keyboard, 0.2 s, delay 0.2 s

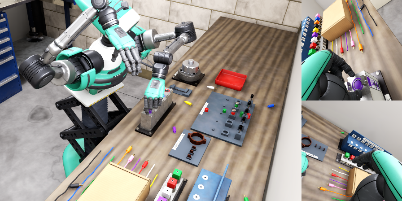R -53 505 933, 0 100 0, 78 0 -62, 96, tips 15 -12 123, 21 106 124, 4 106 125, -13 107 122, -28 104 102. L 46 756 1016, 0 100 0, 28 0 96, 16, tips 15 -24 124, 15 -68 126, 7 -43 67, -10 -42 58, -22 -40 53. Base. Camera 1744, 4 57 82, 100 -7 0

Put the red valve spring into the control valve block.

L> d26 r10 w6 q3 x1 middle 0 0 2 ring 0 1 1
